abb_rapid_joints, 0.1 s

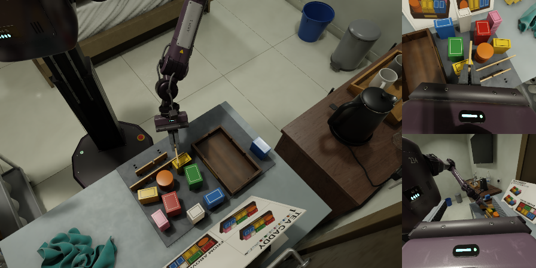R joints 37 96 -55 136 -3 52 -104, 319 -98 477, -8 99 -7, 99 8 -11, 110. L joints 61 88 -118 121 8 -29 -98, 403 333 138, 64 -7 -77, -10 -99 0, 4. Torso joints 898. Base. Camera 845 272 1015, -46 16 -87, 29 96 2
T_ROB_R: MoveAbsJ [37.3,96.4,-55.4,136.3,-2.8,52.2,-104.2], vmax, fine, tool0;
T_ROB_R: g_MoveTo 110.0;
T_ROB_L: MoveAbsJ [61.3,88.1,-118.1,120.9,7.8,-28.6,-97.7], vmax, fine, tool0;
T_ROB_L: g_MoveTo 4.3;
Set_torso [897.6];
Set_base [0.0,0.0,0.0];

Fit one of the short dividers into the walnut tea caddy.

T_ROB_L: MoveAbsJ [60.9,86.3,-116.9,120.6,7.4,-36.7,-88.8], vmax, fine, tool0;
T_ROB_L: g_MoveTo 0.2;
Set_base [-0.2,0.0,0.0];
